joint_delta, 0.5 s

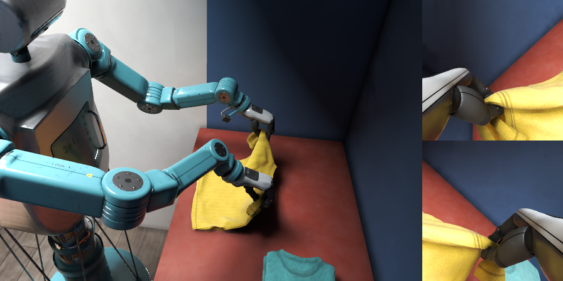R joints 81 1 -100 65 -150 62 -94, 623 31 142, 21 1 -98, 98 1 21, 0, tips 17 39 124, 21 53 126, 3 46 125. L joints 34 26 -11 87 22 -62 10, 622 321 142, 21 0 -98, -98 0 -21, 0, tips 19 -44 123, 23 -56 127, 5 -42 122. Torso joints 345. Base. Camera 574 -627 886, -11 77 -63, 99 15 1

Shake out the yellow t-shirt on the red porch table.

R501542490624476567554500t504538480i497471484m503489493 L430519518604495467530500t502467481i495533483m500507496 B535505501
